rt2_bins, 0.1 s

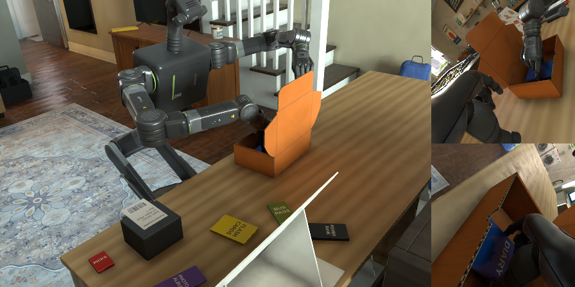R 555 16 27, 29 3 -96, -7 100 1, 55, tips 14 -1 124, 15 93 125, 6 45 62, -10 43 56, -22 42 51. L 488 263 172, 21 -26 -94, -59 74 -34, 49, tips 15 -3 125, 15 -90 125, 6 -44 74, -10 -40 66, -22 -39 59. Base. Camera 1282 -980 728, -63 61 -48, 72 69 -6

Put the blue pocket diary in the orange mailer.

0 128 128 127 128 128 128 149 128 128 128 128 128 128 128 128 128 128 128 128 128 128 128 128 128 128 128 128 128 126 128 128 128 128 128 128 128 128 128 128 128 128 128 128 128 128 128 128
